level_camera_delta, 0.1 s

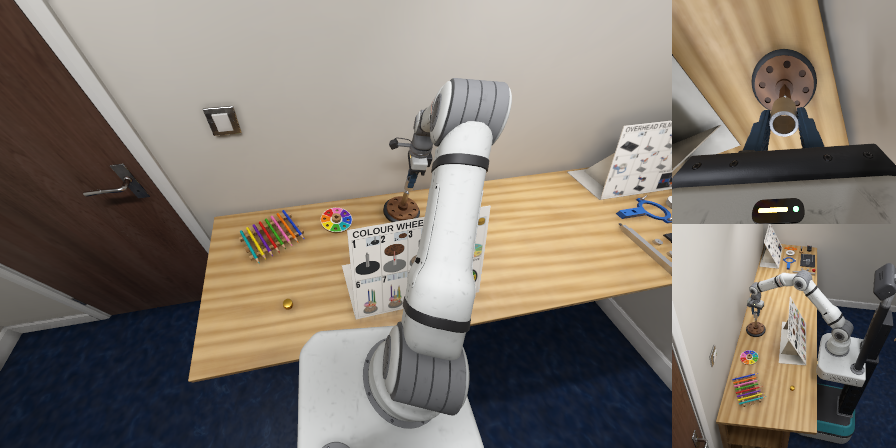R 273 610 687, 0 100 0, 11 0 99, 32. Base. Camera 784, 0 78 62, 100 0 0

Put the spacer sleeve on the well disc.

R500503500500500500490 B500500500
